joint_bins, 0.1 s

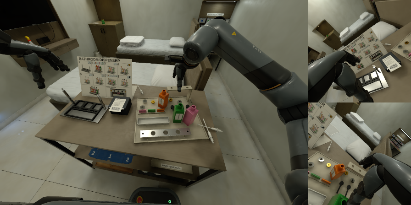R joints 68 57 -38 104 -120 93 -130, 569 -100 276, 0 0 -100, 100 0 0, 96, tips 17 -13 122, 29 106 124, 6 107 125, -18 107 121. L joints 2 83 35 125 85 -94 32, 461 394 364, 0 0 -100, -100 0 0, 96, tips 17 13 122, 29 -106 123, 6 -107 125, -18 -107 121. Torso joints 612. Base. Head 2 45. Camera 131 3 568, 70 3 -71, 4 -100 0

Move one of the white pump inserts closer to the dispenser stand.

128 128 128 128 128 128 128 255 128 128 128 128 128 128 128 126 128 128 128 128 128 128 128 128 128 128 128 255 128 128 128 128 128 128 128 128 128 128 128 128 128 128 128 128 128 128
